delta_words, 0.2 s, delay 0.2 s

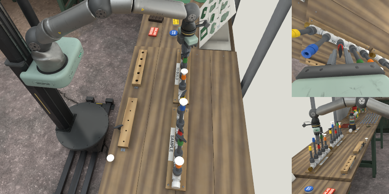R 156 783 824, 0 100 0, 37 0 -93, 24. Camera 959, -4 81 58, 100 5 0

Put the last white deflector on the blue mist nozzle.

R up 8
